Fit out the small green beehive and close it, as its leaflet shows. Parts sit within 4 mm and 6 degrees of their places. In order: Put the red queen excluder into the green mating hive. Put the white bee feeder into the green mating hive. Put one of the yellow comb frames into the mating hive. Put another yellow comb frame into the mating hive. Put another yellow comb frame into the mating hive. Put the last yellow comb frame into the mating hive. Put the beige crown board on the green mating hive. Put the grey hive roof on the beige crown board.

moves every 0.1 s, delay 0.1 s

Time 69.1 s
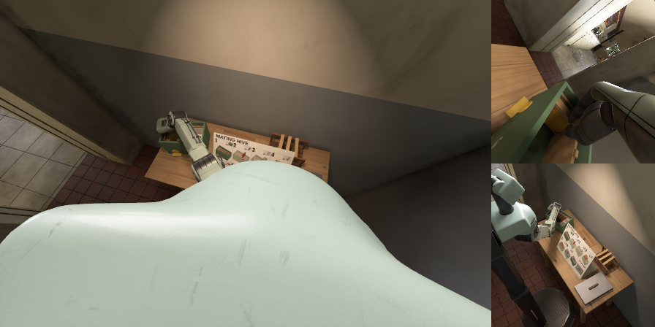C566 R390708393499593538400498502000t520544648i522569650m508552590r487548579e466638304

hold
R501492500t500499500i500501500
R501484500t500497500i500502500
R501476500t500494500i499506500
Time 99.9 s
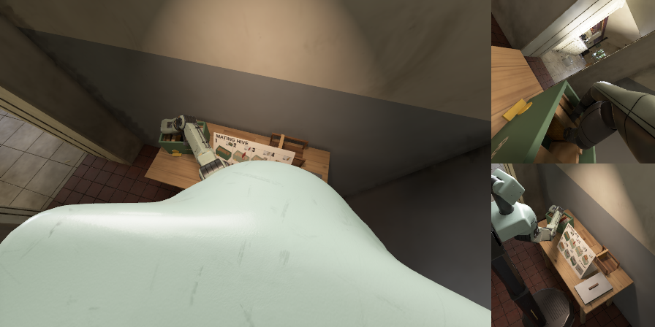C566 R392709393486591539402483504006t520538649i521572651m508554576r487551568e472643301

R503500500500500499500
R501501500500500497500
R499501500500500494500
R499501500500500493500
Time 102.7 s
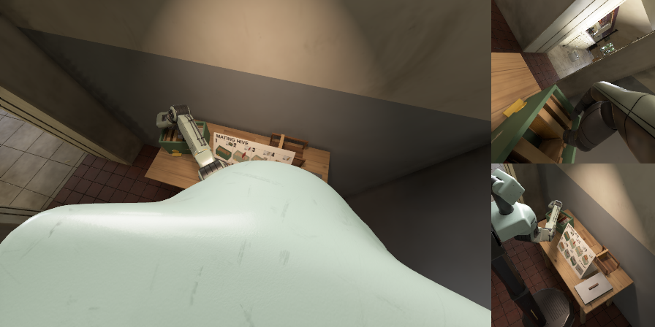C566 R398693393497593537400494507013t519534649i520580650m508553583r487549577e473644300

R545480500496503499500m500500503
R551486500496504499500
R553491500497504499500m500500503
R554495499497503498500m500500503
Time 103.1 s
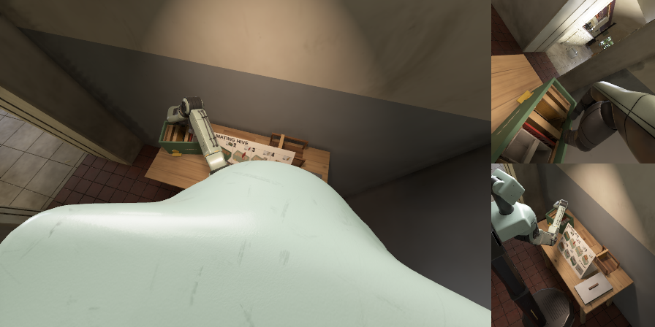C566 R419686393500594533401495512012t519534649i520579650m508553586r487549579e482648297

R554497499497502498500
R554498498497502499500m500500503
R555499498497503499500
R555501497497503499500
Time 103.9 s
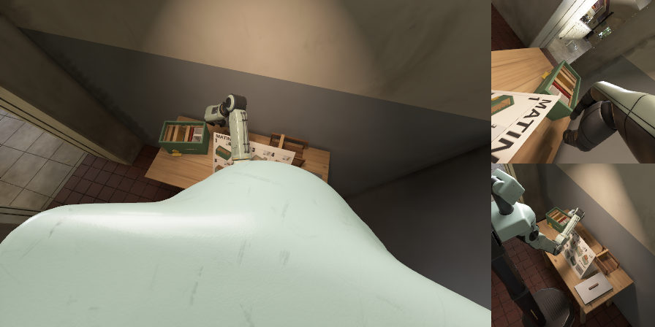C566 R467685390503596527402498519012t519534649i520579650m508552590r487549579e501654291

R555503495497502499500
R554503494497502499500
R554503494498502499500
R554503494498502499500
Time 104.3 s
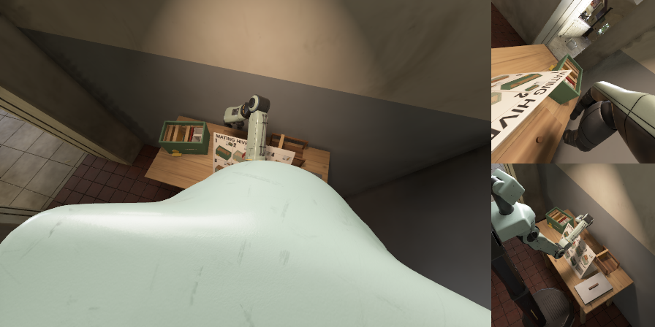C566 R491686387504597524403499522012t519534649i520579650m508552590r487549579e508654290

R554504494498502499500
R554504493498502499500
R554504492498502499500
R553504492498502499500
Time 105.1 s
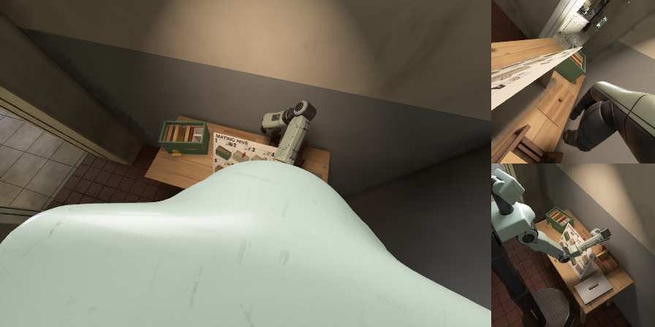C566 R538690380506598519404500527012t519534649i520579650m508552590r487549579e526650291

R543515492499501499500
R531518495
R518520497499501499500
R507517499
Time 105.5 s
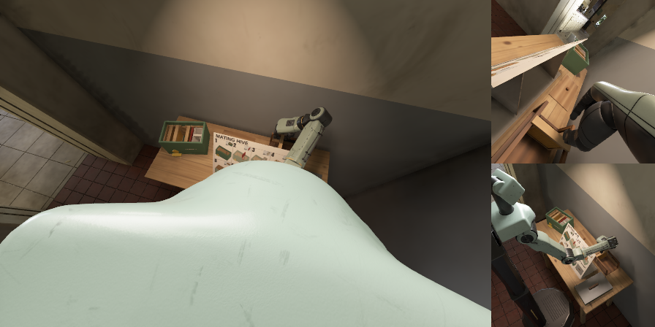C566 R552698377506598518404501528012t519534649i520579650m508552590r487549579e532648292

R502511501
R500507500
R500504500
R500503500
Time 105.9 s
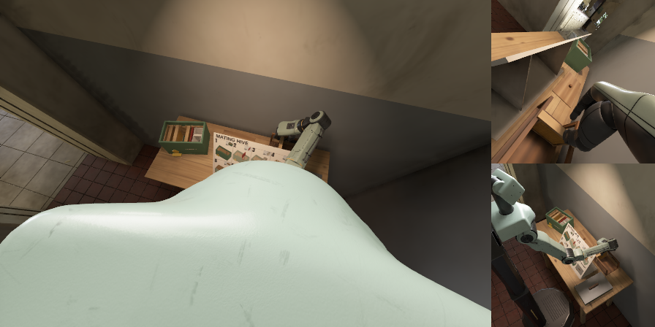C566 R553702377507598517404502528012t519534649i520579650m508552590r487549579e532648292

hold
hold
hold
R500506500
R501512501501500500500
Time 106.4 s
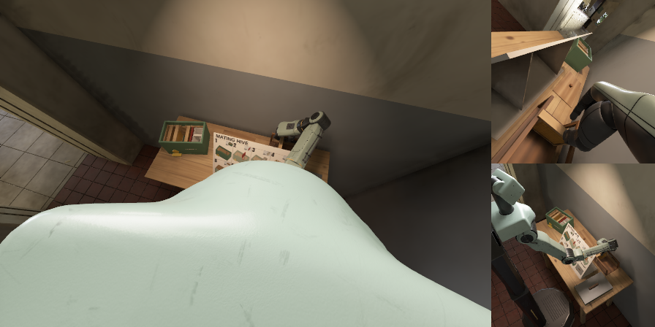C566 R553703377507598518404502528012t519534649i520579650m508552590r487549579e532648292

R501514501502500500500
R501513501502500500500
R500512501502499500500
R500510501
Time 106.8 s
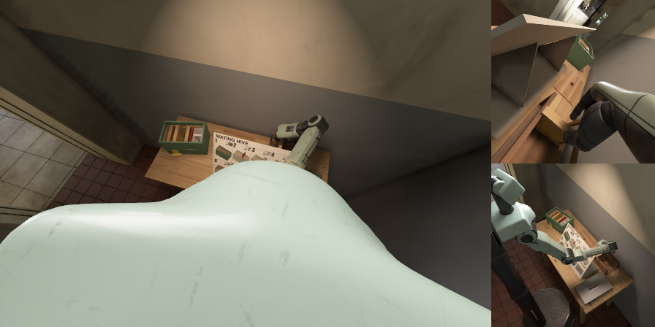C566 R553709378507598520404501528012t519534649i520579650m508552590r487549579e532648291

R500507500
R500506500t500501500i500497500
R500505500t500505500i501494500
R500504500i501494500
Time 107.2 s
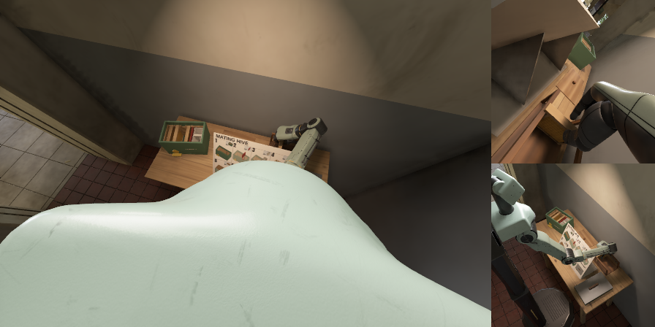C566 R553712378507598521404501528011t519535649i520578650m508552590r487549579e533648291

R500503500t500504500i501494500
Rt500500499i500498500
Rt501504499i501495498m500500499r500500499
Rt501508498i501491497m500500496r500500497
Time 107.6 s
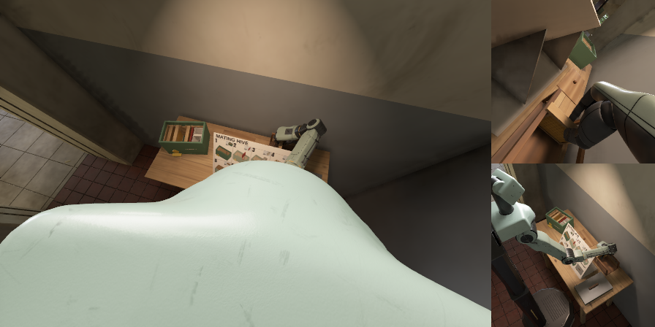C566 R553713378507598521404501528007t519537648i521574651m508552590r487549579e533648292

Rt501511498i501490497r500500496
Rt501510497m500500496
Rt501510497m500500496r500500497
Ri502490497m500500496r500500497
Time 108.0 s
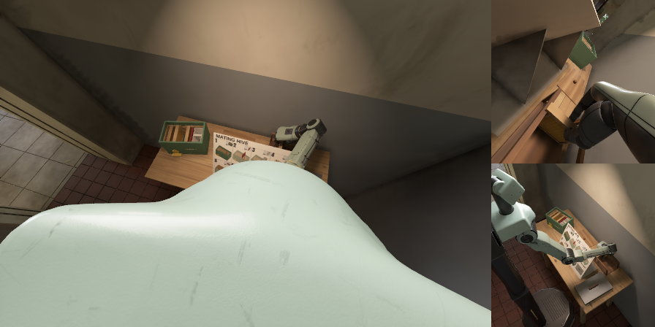C566 R553713378507598521404501528005t519538648i521573650m508552585r487549575e533648292

R500499500t501509498m500500496r500500497
R500493500t501508498i502491497m500500496r500501497
R500485500i501491497m500500496r500501497
R500475500t501508498i501492498m500500496r500501497
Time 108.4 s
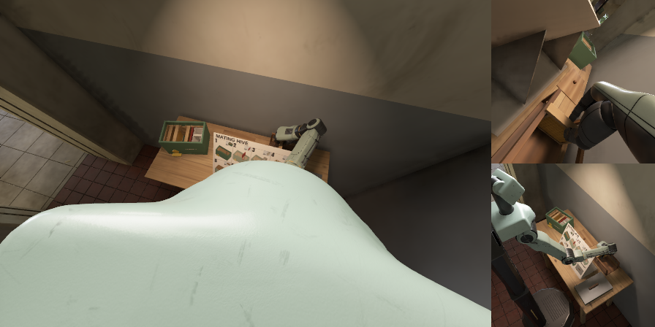C566 R553711378507598521404501528005t519538648i522572650m508553580r487549571e532648291

R500468500m500501497r500501497
R500463500
R499461500i501492498m500501499r500502498
R499466500500500501500
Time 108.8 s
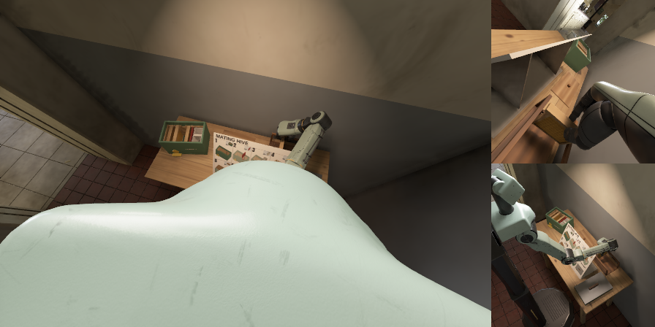C566 R553696378507598521404501528005t519538648i522573650m509554576r487550568e533648292

R497474501
R488480503
R478483505499499500500
R466486507
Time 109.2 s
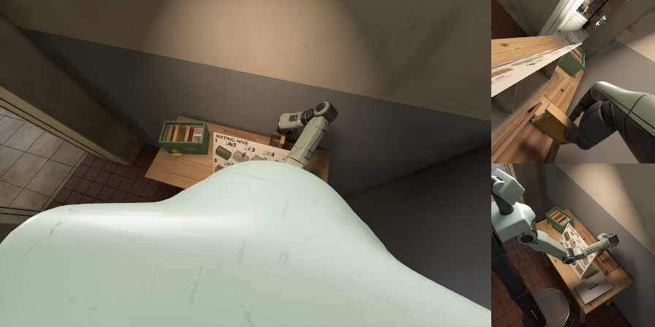C566 R549685379506598521404500528006t519538648i522573650m509554576r487552567e531648293

R457487510500499500500
R452488512500498501500
R451490513500498501500
R450491513500498501500
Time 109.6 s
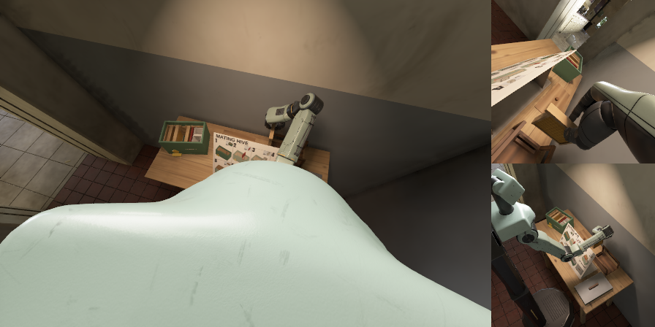C566 R531679383506598521403501525006t519538648i522573650m509554576r487552567e523649295

R450492514501498501500
R450492515501498501500
R450492514500498500500
R450492515500497500500
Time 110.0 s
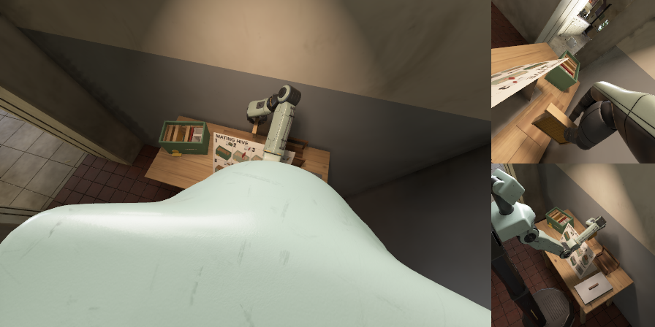C566 R508676390505598521403500523006t519538648i522573650m509554576r487552567e515649299

R450492516501497501500
R451492516501497501500
R451492515500497501500
R450491514500496501500
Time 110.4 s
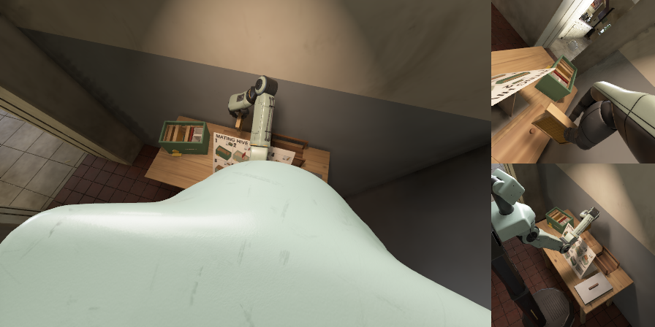C566 R486672396505598521402501518006t519538648i522573650m509554576r487552567e507645305

R450491512501496501500
R450490509501496501500t502507498
R449489506501496501500
R449490502501496501500
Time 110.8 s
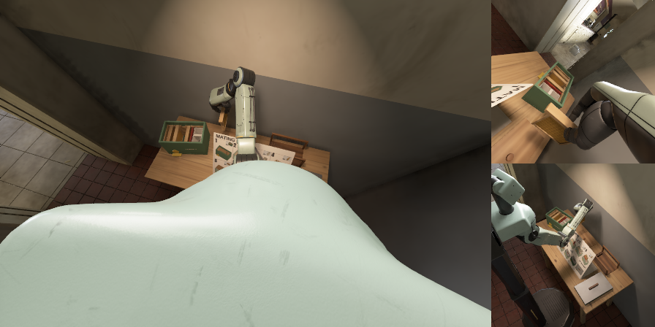C566 R464668401503598521401500512006t520538648i522573650m509554576r487552567e497641311

R448491498501496501500
R448493495500497500500
R448495493500497500500
R448496492501497501500
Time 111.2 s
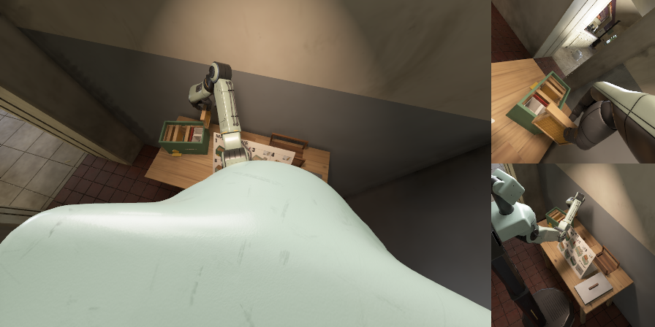C566 R440665400502598521400500507006t520538648i522573650m509554576r487552567e486638313

R449499490501498501500
R449502489500498501500
R450506490
R454511491
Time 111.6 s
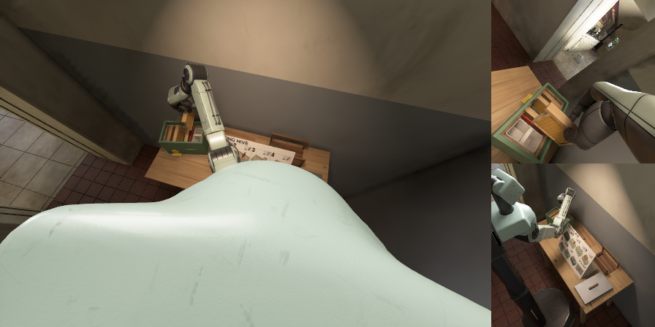C566 R417665396501598521400500504006t520538648i522573650m509554576r487552567e476635312

R460516491501499501500
R474519494
R486520497
R495516499500499501500
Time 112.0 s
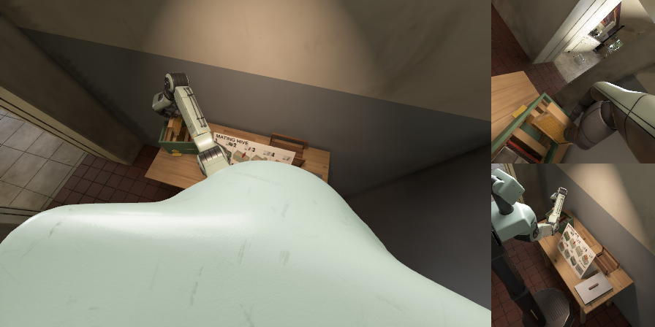C566 R402673393500598522400500503006t520538648i522573650m509554576r487552567e471635310

R500511500
R501507500
R501505500
hold
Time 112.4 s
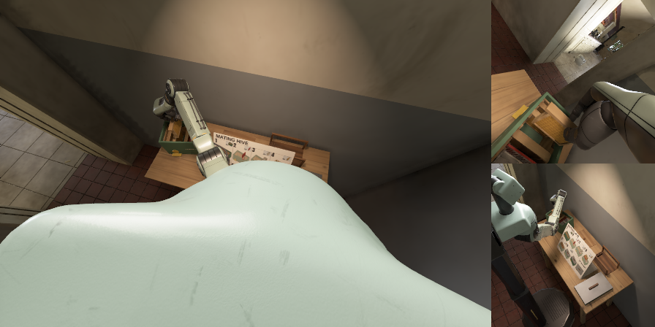C566 R401677393500598522400499502006t520538648i522573650m509554576r487552567e471635310

R500501500
hold
hold
hold
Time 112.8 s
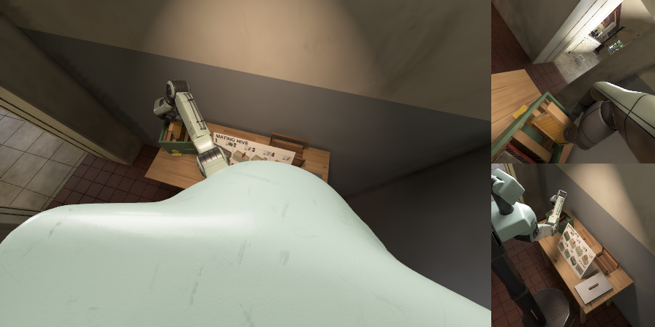C566 R401678393499598522400499502006t520538648i522573650m509554576r487552567e471635310

R501503500
R501508500500500501500
R500513500
R500517500
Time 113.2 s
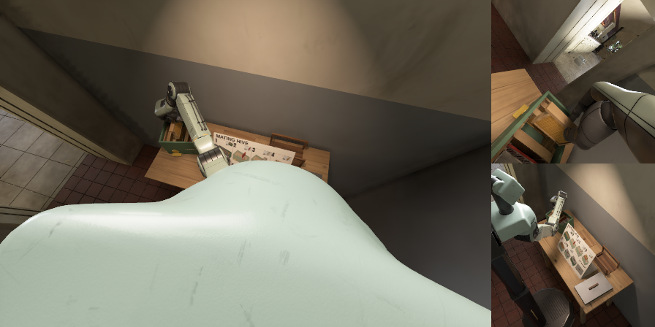C566 R401681393499598522400498502006t520538648i522573650m509554576r487552567e471636309

R500518500
R500518499
R500519499500500500500
R500521500499500499500
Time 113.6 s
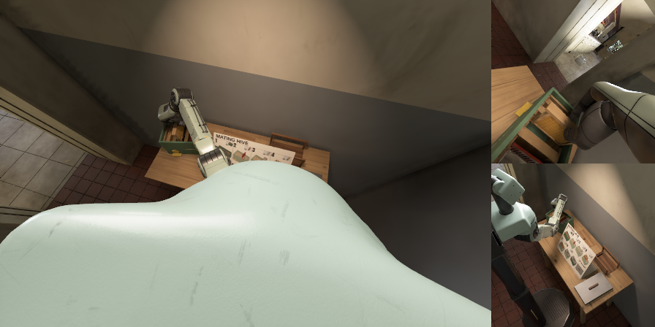C566 R401690393499598521400499502006t520538648i522573650m509554576r487552567e472637309

R499522500
R499521500500500499500
R500517499499500498500
R500511500499500498500
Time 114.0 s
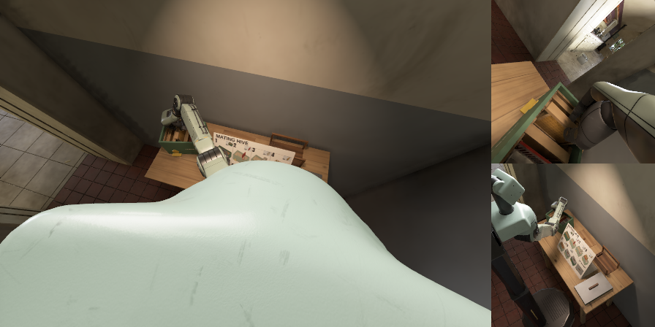C566 R401699393501598519400501502006t520538648i522573650m509554576r487552567e470635310

R500507500499500498500
R500505500
R500503501500500499500
hold
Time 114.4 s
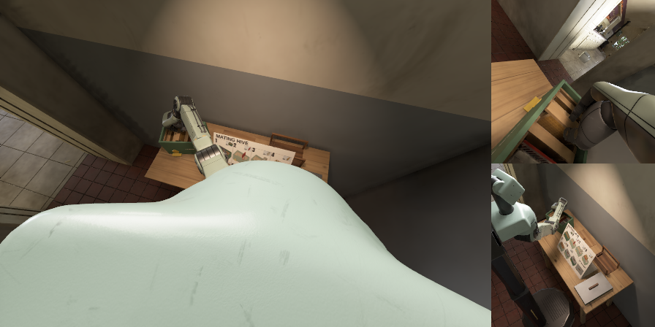C566 R401702393504598519400503502006t520538648i522573650m509554576r487552567e469633311

R500500501
R500500501501500499500
R500502500502500498500
R499506499502500498500
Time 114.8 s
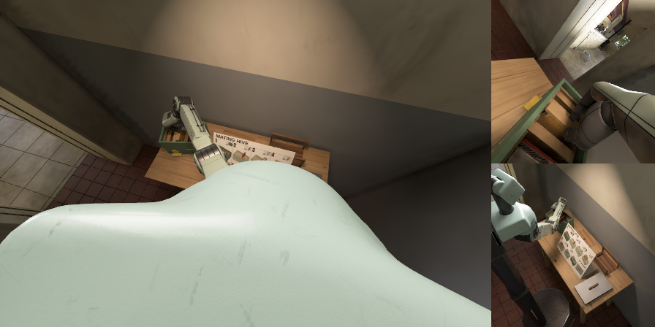C566 R401702394505598520400505502006t520538648i522573650m509554576r487552567e469633311

R499512498502500496500
R499515499501500494500
R499513499500500495500
R500508500
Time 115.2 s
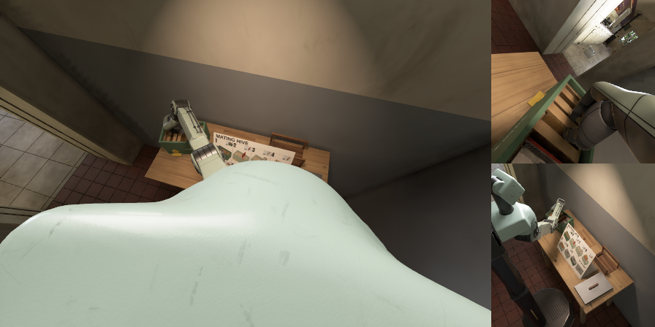C566 R401708393512597521401512502006t520538648i522573650m509554576r487552567e466631312

R500505500
R499501500
R498500500
R498500500500500501500
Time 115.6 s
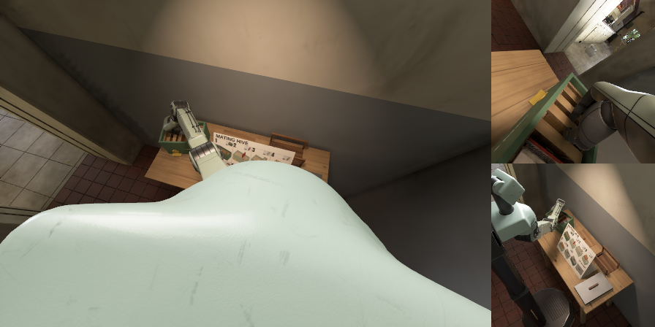C566 R400709393512597521401512502006t520538648i522573650m509554576r487552567e465630313

R500500500500500503500
R502501500500500506500
R503502500500500507500
R503502500500500506500
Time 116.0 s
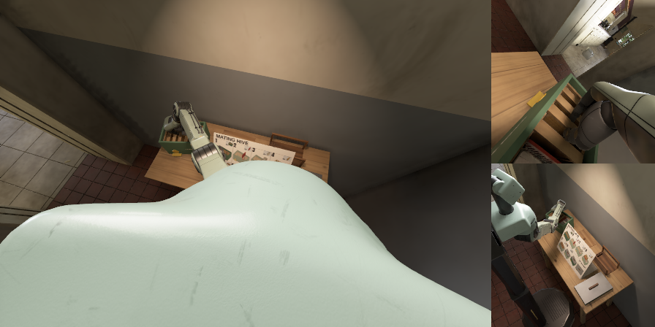C566 R401710393505598521400505502006t520538648i522572650m509554576r487552567e468633312

R501501500501500504500
hold
R501501500
Rt500507499
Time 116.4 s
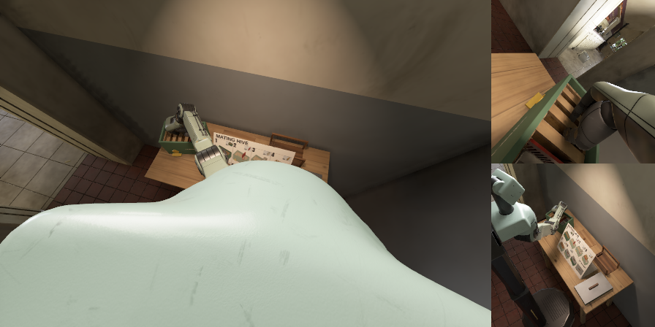C566 R401710393502598522400501502006t520538648i522572650m509554576r487552567e470634311

hold
hold
R499499500499500496500
R498499500499500492500
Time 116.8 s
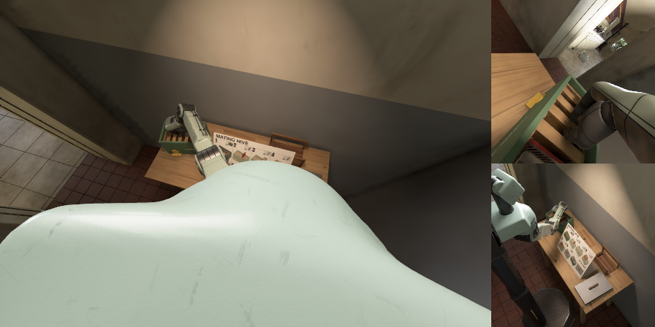C566 R401710393504598521400503502005t520538649i522573651m509554576r487552567e469633311

R498499500500499491500
R498498500500499491500t501505499i501494498
Rt500502499i500498499
R499499500500500498500t500500499i500501500
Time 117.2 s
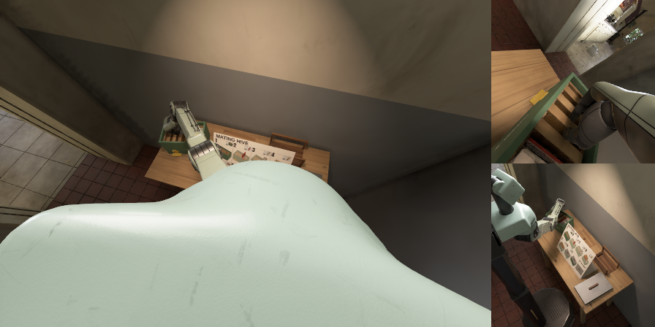C566 R401709393515597521401515501006t520537649i522573650m509554576r487552567e464629314

Rt500500499
Rt500499500i500501500
Ri500502500
Rt500497500i500504500
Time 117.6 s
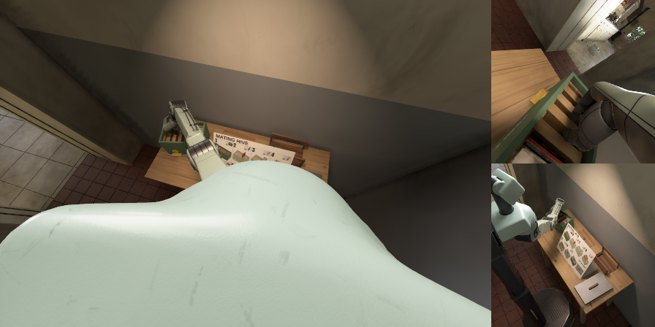C566 R400709393515597521401515501008t520536649i522573650m509554576r487552567e464629314

Rt500497500i499505500
Ri499506500
Rt500497501i499507501
Ri499507502
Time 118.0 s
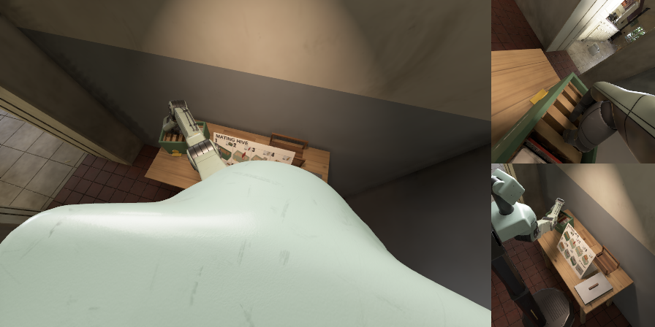C566 R400709393515597521401515501009t520535648i521574649m509554576r487552567e464629314

R500500500t500496501i499508502
Ri499508502
R501500500500500502500i499508502
R502499500500500503500t500495501i499509502
R502498500500500504500
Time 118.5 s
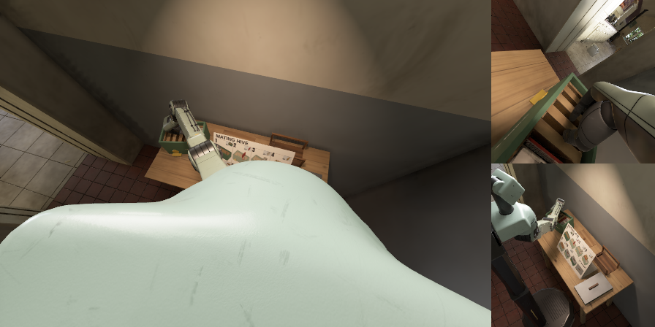C566 R401709393513597521401513501010t520536648i521576651m509554576r487552567e465630313

R502497500500500504500t500494501i499508501
R502497500500500504500t500493501
R501497500500500504500t500499500
Rt500504499
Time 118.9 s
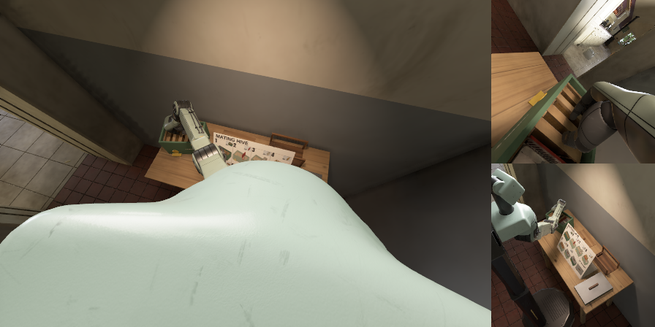C566 R402707393507597521400507501017t520530649i521580651m509554576r487552567e468633311

hold
hold
R500499500t500501500
R501498500i499504500
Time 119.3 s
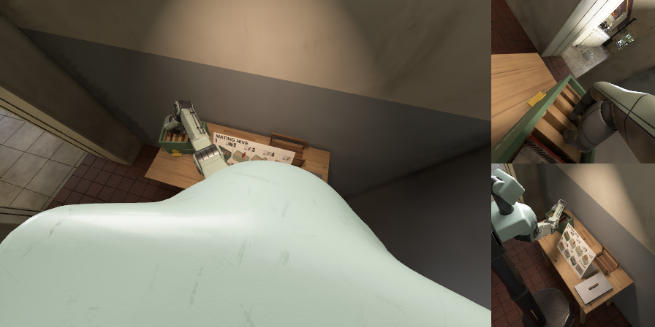C566 R402707393507598521400506501013t520534648i521580651m509554576r487552567e468633311

R502498500i500503500
Ri500501499
R501500500i500498499m500499503r500499503
Ri500496499m500500507r500498506
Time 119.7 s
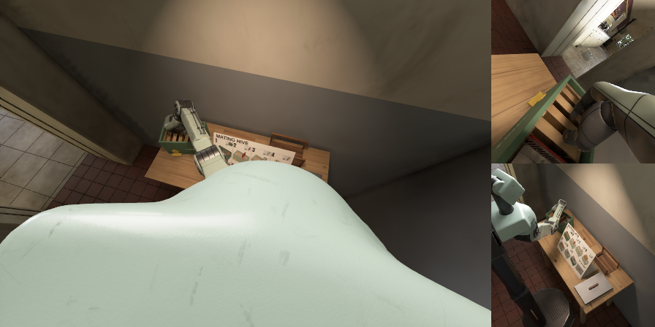C566 R402707393507598521400506501014t520534649i520582650m509554577r487552568e469634311

Rm500500507r500499506
Ri500497500m499501505r500499507
Rm499500503r500499506
Rt500498500i500501500m500500503r500498505
